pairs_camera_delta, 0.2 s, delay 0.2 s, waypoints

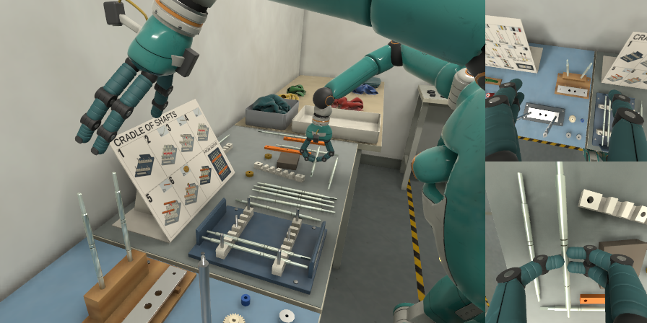R 265 0 1171, -3 90 43, -95 -15 26, 2, tips 0 -11 128, 12 9 130, -12 8 130. L -155 -55 442, -51 72 46, 27 -37 89, 126, tips 0 75 146, 12 -74 146, -12 -74 146. Base. Camera 554, 1 -90 -43

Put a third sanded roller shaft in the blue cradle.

R: position x=-40 y=-32 z=-101 rotation rx=-2.3 ry=-14.3 rz=-5.5 grip=-2 thumb thumb_x=+0 thumb_y=+17 thumb_z=-12 index index_x=+0 index_y=-14 index_z=-9 middle middle_x=+0 middle_y=-14 middle_z=-9 | L: position x=+0 y=+1 z=+0 thumb thumb_x=+0 thumb_y=-1 thumb_z=+0 index index_x=+0 index_y=+0 index_z=+0 middle middle_x=+0 middle_y=+0 middle_z=+0 | base forward=+0 left=+0 turn_left=+0.0
